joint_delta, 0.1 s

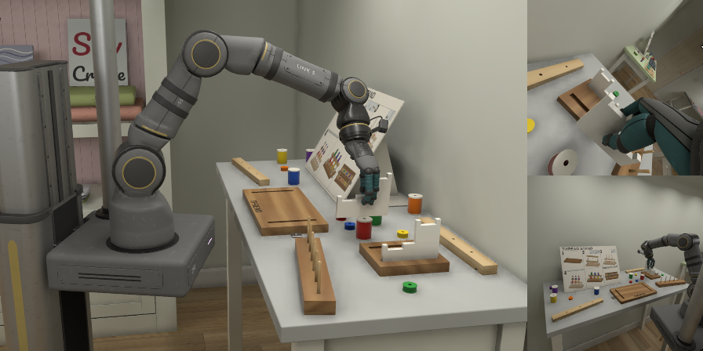R joints -19 24 -2 89 -35 70 103, 518 42 106, -1 7 -100, 29 -96 -7, 5, tips 13 30 105, 20 47 106, 6 48 105. Torso joints 495. Base. Camera 455 -1139 465, -12 96 -26, 99 12 0

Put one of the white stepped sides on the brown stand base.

R461392527640534502556495t501510497i499494498m500497499 B500500500
